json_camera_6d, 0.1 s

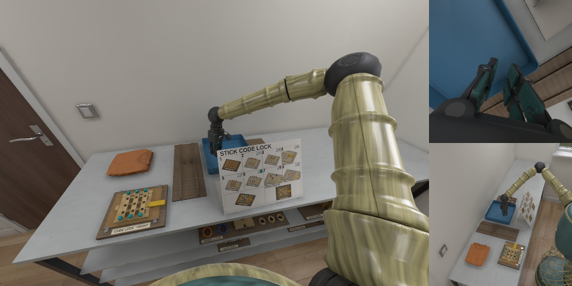R 8 50 843, -1 81 59, -67 44 -60, 22. Base. Camera 1501, 0 -80 -60
{"arm": {"position": [0.008, 0.050, 0.843], "rotation": [0.745, 0.401, -0.533, -0.667, 0.436, -0.604], "gripper": 0.022}, "base": [0.000, 0.000, 0.000]}

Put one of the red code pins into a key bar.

{"arm": {"position": [0.052, 0.033, 0.867], "rotation": [0.843, 0.327, -0.427, -0.538, 0.497, -0.680], "gripper": 0.022}, "base": [0.000, 0.000, 0.000]}
